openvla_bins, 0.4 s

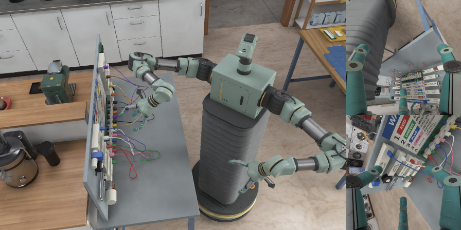R -209 22 1419, -73 54 42, 67 42 61, 96, tips 0 -56 147, 49 28 147, -48 28 147. L 330 283 1352, -38 32 87, -21 88 -42, 142, tips 0 82 147, 71 -41 147, -71 -41 147. Base. Camera 1491, -4 -67 -74

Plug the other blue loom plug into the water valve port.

175 124 134 129 132 126 173 128 128 128 128 128 128 128 128 128 128 128 128 128 128 128 255 128 128 128 128 128 128 128 128 128 128 128 128
